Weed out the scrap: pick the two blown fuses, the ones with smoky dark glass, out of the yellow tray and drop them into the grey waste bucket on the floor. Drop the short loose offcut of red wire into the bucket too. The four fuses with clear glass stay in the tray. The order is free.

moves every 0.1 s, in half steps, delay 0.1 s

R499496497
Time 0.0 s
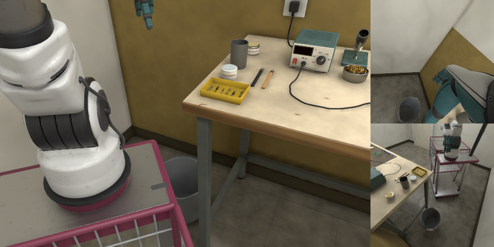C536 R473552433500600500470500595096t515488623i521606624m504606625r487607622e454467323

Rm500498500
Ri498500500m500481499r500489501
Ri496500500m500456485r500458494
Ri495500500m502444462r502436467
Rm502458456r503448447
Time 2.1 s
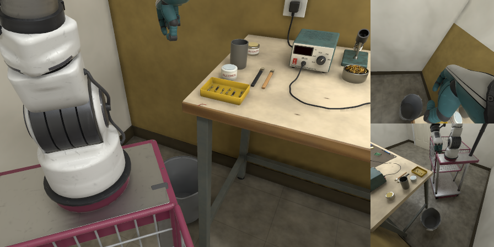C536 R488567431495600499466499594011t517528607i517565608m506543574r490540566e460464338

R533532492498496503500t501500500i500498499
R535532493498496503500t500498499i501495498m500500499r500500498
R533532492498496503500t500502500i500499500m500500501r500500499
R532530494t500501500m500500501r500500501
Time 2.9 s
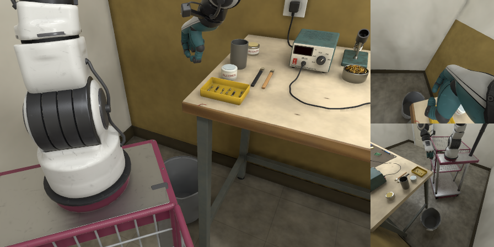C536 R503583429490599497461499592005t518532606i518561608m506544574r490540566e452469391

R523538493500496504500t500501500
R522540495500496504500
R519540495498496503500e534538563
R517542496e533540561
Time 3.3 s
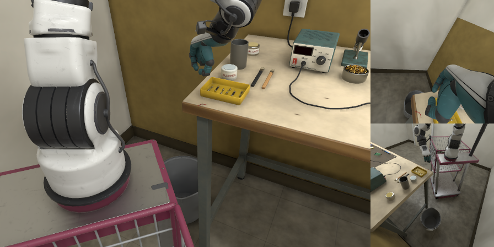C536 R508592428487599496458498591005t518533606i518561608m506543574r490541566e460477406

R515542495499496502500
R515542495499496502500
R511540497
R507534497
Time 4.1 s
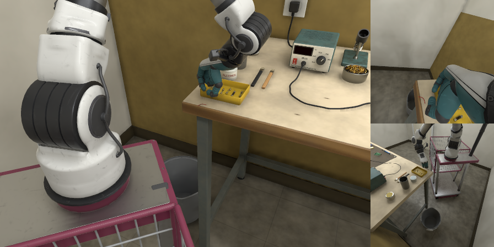C536 R512606428486599495456498590005t518533606i518561608m506543574r490541566e470487418

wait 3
R498496496
R498494496
R498494496
hold
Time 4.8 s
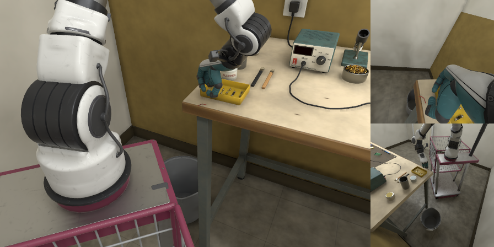C536 R512606428486599495456498590005t518533606i518561608m506543574r490541566e470487418

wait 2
R498498496
R495502497
R495506497
R495508497
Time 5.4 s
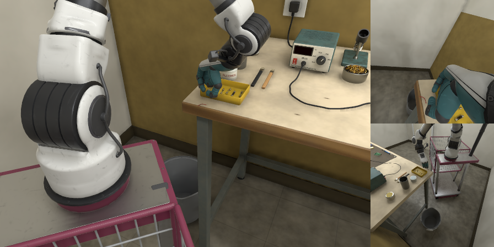C536 R511606428486599495456499590005t518533606i518561608m506543574r490541566e470487418

R496506495502502501500
R496506495
R495506497
R493506496e499510513
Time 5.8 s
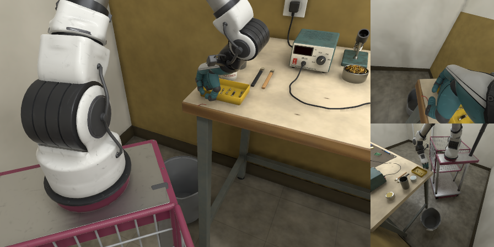C536 R510609427485599495457498590005t518533606i518561608m506543574r490541566e471489419

R493506496500502500500e499510513
R495508497e502508508
R495508497
R495506497500502500500
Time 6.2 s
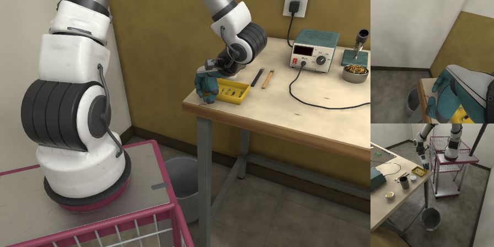C536 R509611427485599495458498591005t518533606i518561608m506543574r490541566e471490421

R495506497
R495506497
R495506497
R496506500
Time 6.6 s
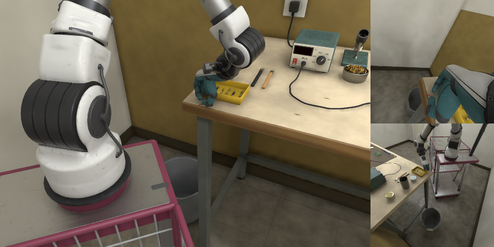C536 R508613427485599495458498591005t518533606i518561608m506543574r490541566e472491422

R499496497
R499496494
R498498496
hold
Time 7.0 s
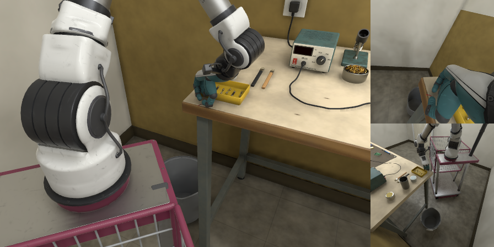C536 R508613427485599496458498591005t518533606i518561608m506543574r490541566e472491422

hold
Rr500499499
hold
R499500497
Rt500504501i500495500
hold
Rt500504500i501495500
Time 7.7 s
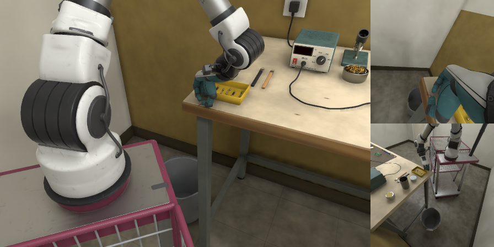C536 R508613427485599496458498591002t518534607i518559608m506543574r490540566e472491422

Ri501494500
hold
Rt500501500i500495499
Rt500502500
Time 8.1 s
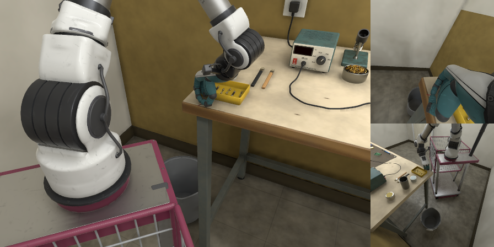C536 R508613427485599496458498591000t518538606i519553609m506543574r490540566e472491422

Rt500503500
Rt500504500
Rt500505500
Rt500502498i500497498m500500499r500501500
R499496497500500500500i501496498m500500497r500501498
R498492499r500500497
R498488499499500502500m500500497r500500497
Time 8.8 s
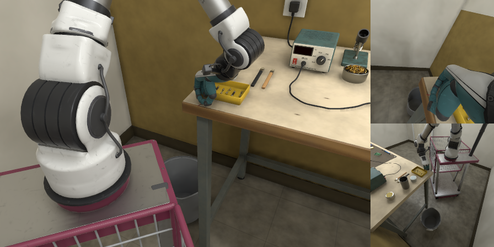C536 R508613427485599496458498591000t517540606i519551608m506543573r490541565e472491421

R502480501i500498499m500500497r500500497
R502474504r500501498
R503470507
R503468507
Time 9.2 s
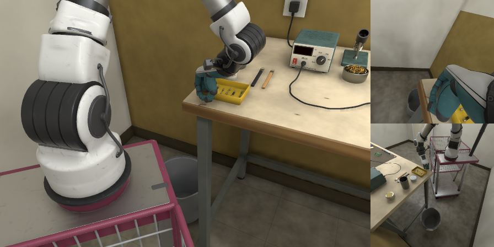C536 R509609427485599495458498591000t517539606i519551608m506543569r490541561e470489420

R502468504
R502472501
R500476500
R500482500
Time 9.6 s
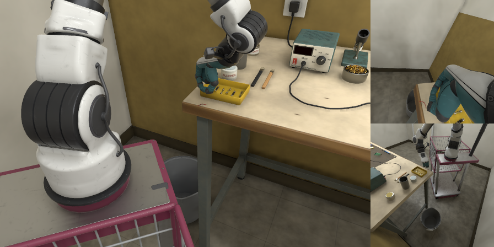C536 R510603429485599495458498591000t517539606i519551608m506543569r490541561e467484415

hold
hold
hold
R506492506500504500500t500501499i500500499
R513486517500510500500t500498500i500504500m500500502r500500502e493504507
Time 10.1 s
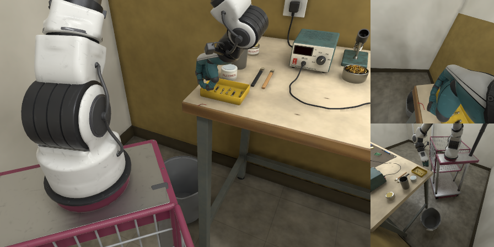C536 R510602429484599495458498591000t517539606i519551608m506543569r490541561e467484415

R519484523500522500500t500494500i499509500m500501503r500499504
R519486526500532500500t500493501i498510501m500501504r500499505
R519486523500538500500i499508501m500500502
R516488517501538498500m500500502
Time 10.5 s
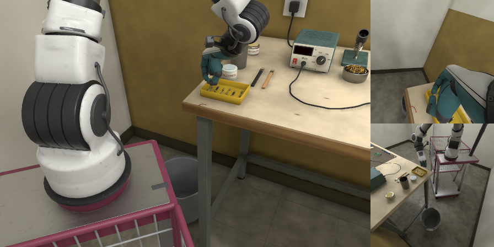C536 R513599434484599497472498596002t517535606i518558608m506544572r490540565e465484415

R513488513501538498500
R510488514501538498500m500500502e475492494
R510488514501536498500
R510490514500536500500
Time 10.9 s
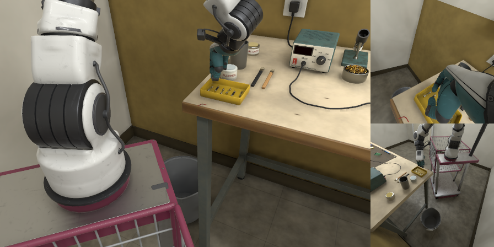C536 R517597438484599502501498600006t517532607i518562608m506544574r490540566e460481413

R510490514500538500500
R510490514501538498500
R510488514501536498500
R512488515500536500500
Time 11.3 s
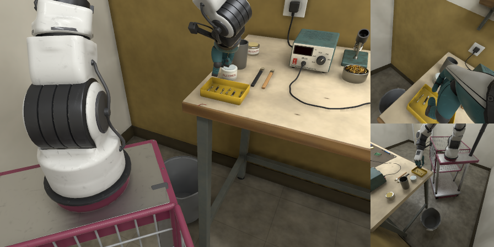C536 R520596442485599506529498596006t517532607i518563608m506544575r490540566e455479411

R510490514500536500500e466500502
R510490514501538498500
R510490514499538497500
R512488515498538499500
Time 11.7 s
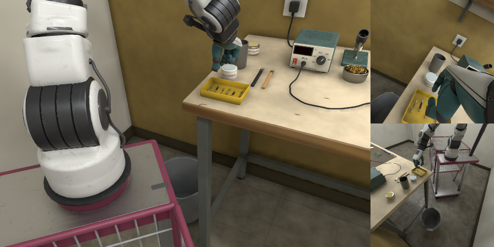C536 R522594445487599510554498584006t517532607i518563608m506544575r490540566e448479410

R509488515500536500500
R508490514501536498500
R501494506501536498500
R493498496501536498500
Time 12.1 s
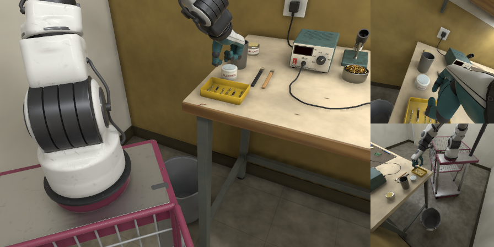C536 R525592449491599514578498563006t517532607i518563608m506544575r490540566e440479410

R489502488498536499500
R484506483498536499500
R483506482500538500500
R483504482500536500500
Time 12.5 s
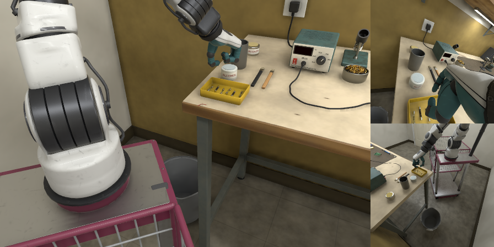C536 R523594448495599515591498542006t517532607i518563608m506544575r490540566e434479409

R484504481500536500500
R484504483498536499500
R483506482498536499500
R484504481500536500500
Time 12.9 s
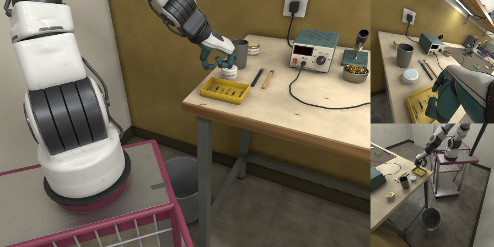C536 R520595444500599516599498512006t517532607i518563608m506544575r490540566e430477405

R483504482500538500500
R484506483500538500500e503498495
R483506482498536499500
R483504482498536499500
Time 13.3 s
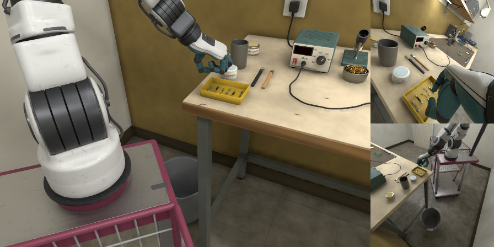C536 R517597441504599516599498487006t517532607i518563608m506544575r490540566e431476403

R484504483500536500500
R486506482500536500500
R486506482500538500500
R484504483499538502500
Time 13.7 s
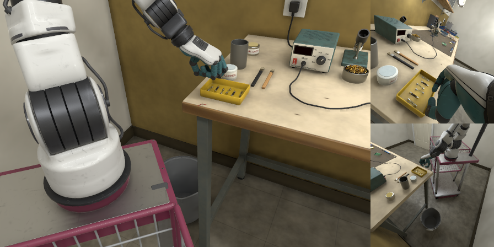C536 R513599437509599514590498457006t517532607i518563608m506544575r490540566e431477404

R484504483499536502500e515502509
R484506481500536500500e522500507
R486506482500538500500e529500506
R484504483500538500500e531500507
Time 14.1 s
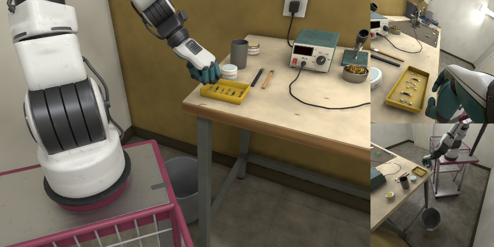C536 R510601433512599511575498434006t517532607i518563608m506544575r490540566e435477406

R483504482500538500500e528502508
R483506482500536500500e528502508
R480508476499536502500e528502508
R477510472499534502500e525502506
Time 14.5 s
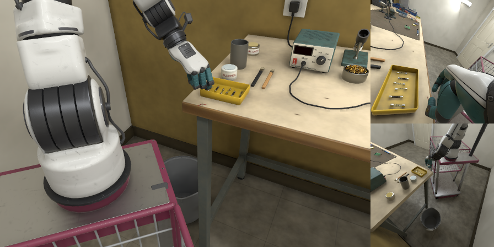C536 R507603430515599507554498416006t517532607i518563608m506544575r490540566e441477407

R476510474500524500500e523498500
R481508477500512500500e519496495
R489502484
R495498492502502501500
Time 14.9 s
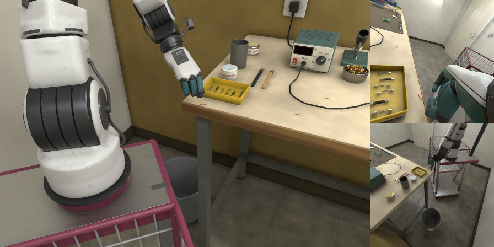C536 R503605425516599504540498408006t517532607i518563608m506544575r490540566e444477407

hold
hold
R500498500
R502500501
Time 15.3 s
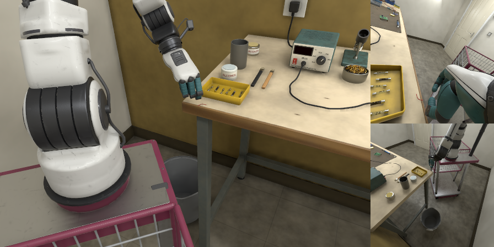C536 R502605424515599505539499408006t517532607i518563608m506544575r490540566e445476406

R502504501
R503506502
R504506500500502500500
R504506500
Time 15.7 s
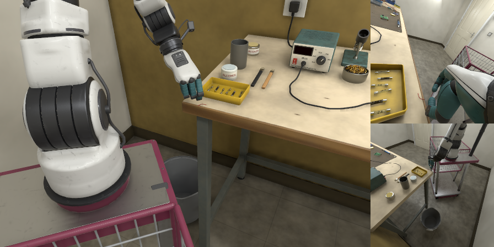C536 R503606425515599505539499408006t517532607i518563608m506544575r490540566e445477408

R503506502e513506510
R503506502e518506509
R504506500500502500500e516506508
R503506502
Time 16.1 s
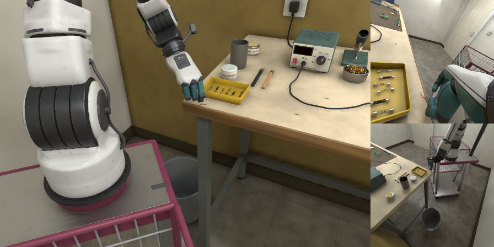C536 R504609426515599504538498408006t517532607i518563608m506544575r490540566e448479410

R503506502
R503506502
R503506502
R503506502500502500500
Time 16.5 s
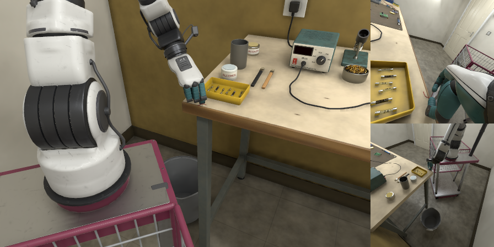C536 R505611427515599504538498407006t517532607i518563608m506544575r490540566e449480412

R504506500e515506509
R504506500e520504505
R503506502e517506506
R503506502
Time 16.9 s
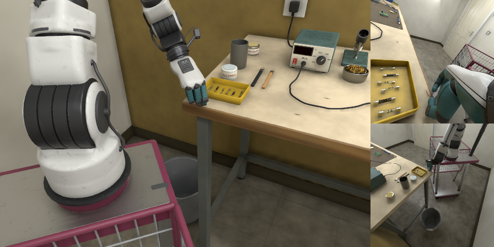C536 R506613428515599504537498407006t517532607i518563608m506544575r490540566e451481414

R504506500
R503506499
R500504496
R500504493
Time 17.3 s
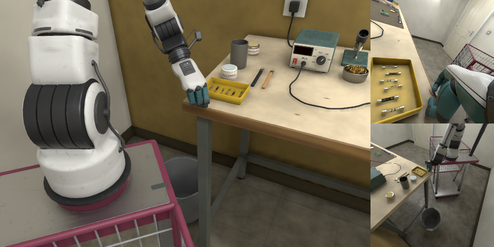C536 R507615428515599504537498407006t517532607i518563608m506544575r490540566e453483416

R500506493
R498496499t501501500
Rt500501501
hold
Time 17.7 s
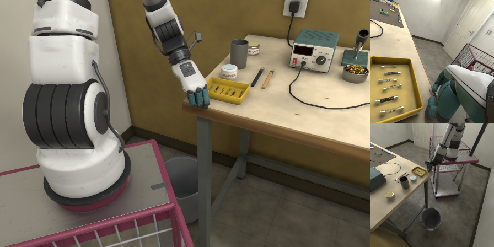C536 R507615428515599504537498407006t517532606i518562608m506544575r490540566e453483416

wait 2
Rt500499500
R499498497
hold
R499500497t500504500i500495500
hold
Ri500495500
R498500499i501495500
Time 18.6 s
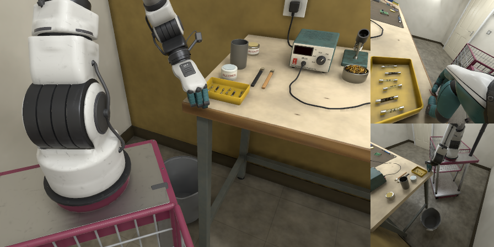C536 R507615428515599504537498407000t518536606i518558608m506544575r490540566e453483416

Rt500501500i501495500
Rt500501500i501495500
R499502497t500498500i500499499
Rt500501499i500497498m500500498r500500498
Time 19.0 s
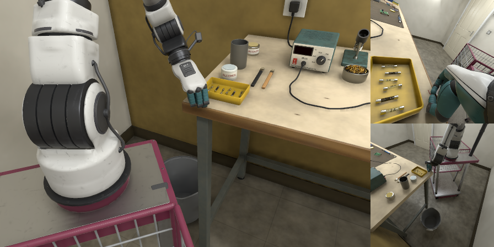C536 R507615428515599504537498407000t518537606i519553608m506544575r490540566e453483416

Rt501504498i501495497m500500497r500500497
Rt501505498m500500497
Rm500500497r500500497
Ri500497499m500500497r500500497
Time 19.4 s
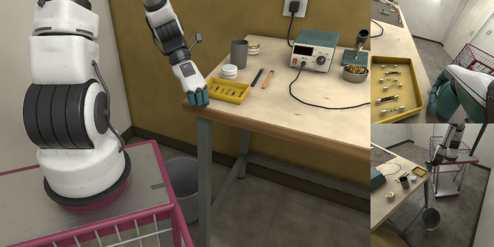C536 R507616428515599504537498407000t518538605i520550606m506544572r490540564e453483416

Rt500504499i500497499m500500497
R498500499m500500497r500500497
R498502499t500505499m500500497
Ri501496499m500500497r500501497
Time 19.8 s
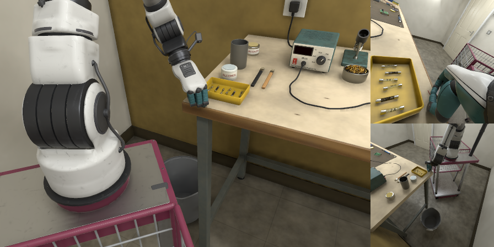C536 R507616428515599504537498407000t518539605i520550606m507544568r490540560e453483416

Rm500500497
Rm500500497r500501498
R499502497r500501498
Rm500501498
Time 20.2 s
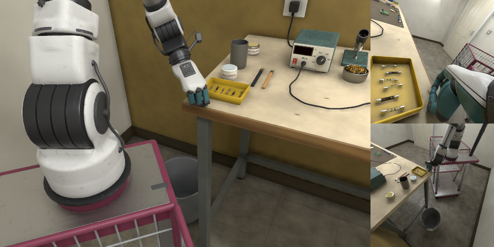C536 R507616428515599504537498407000t518539605i521550606m507544565r490541557e453483416

Rr500501499
R499496497
R498492499r500501500
R500488500t501506498i500495498
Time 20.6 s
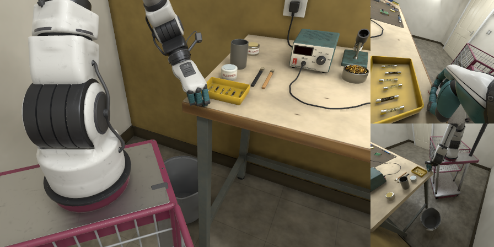C536 R508615428515599504537498407000t518539606i521550607m507545563r490543556e453483416

R501482503
R502476504t501506497
R501482503
Rt501507497
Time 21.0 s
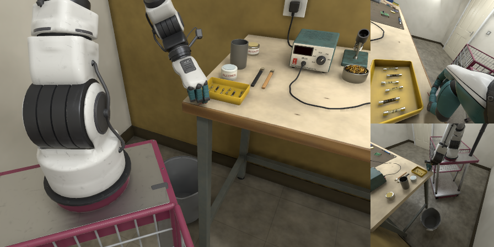C536 R508612429515599504537498407000t517539606i520550607m507545563r490543556e453481413

hold
Rt501506497
Rt501501498i500501498m500499503r500499503
Rt500495500i499508500m500499506r500499505
Rt500492500i498512500m500498509r500498509
Ri499510501m500499508r500498507
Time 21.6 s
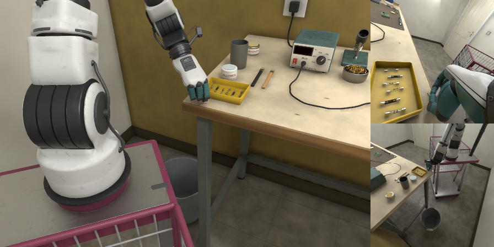C536 R508612429515599504537498407000t518539605i520552607m507544565r490542559e453481413

Ri499505501m500500506
hold
Rt500500501r500500501
Rt500501500
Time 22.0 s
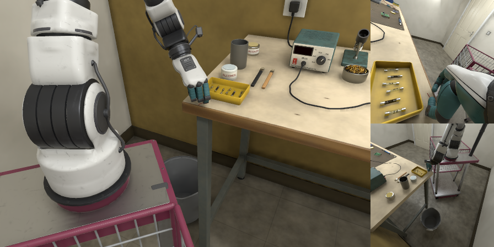C536 R508612429515599504537498407005t517533606i518562608m507543574r490540566e453481413

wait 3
R498502496500502500500
R497506498500504500500
R497508498500506500500
R498508496500506500500
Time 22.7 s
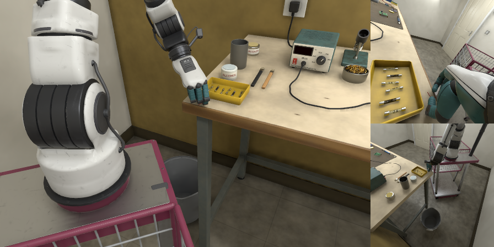C536 R508613429515599504535498406005t517533606i518562608m507543574r490540566e453482414

R498506496
R498504496
R499504497
R499504497e511502502
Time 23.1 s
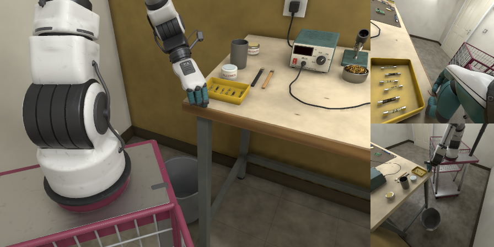C536 R507615429515599503533498406005t517533606i518562608m507543574r490540566e454483416

R498504499e517500499
R499496497t500499501e493502503
hold
hold
